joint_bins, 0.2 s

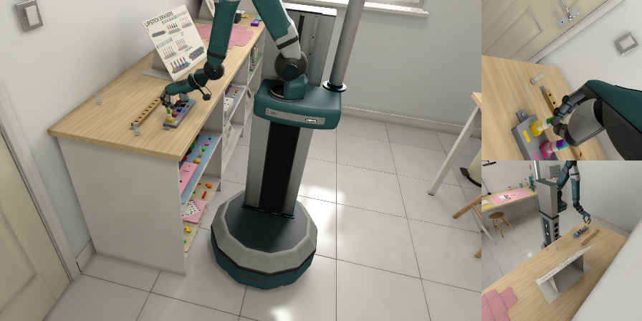R joints 84 24 146 -43 -17, 113 -430 883, -15 -31 -94, 34 -91 24, 2, tips 10 38 121, 22 41 119, 7 68 129. Torso joints 619. Base. Camera 1166 61 1526, -77 -15 -62, -24 97 6

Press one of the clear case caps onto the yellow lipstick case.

128 128 128 128 128 30 128 122 129 130 134 129 127 134 128 128 128 128 128
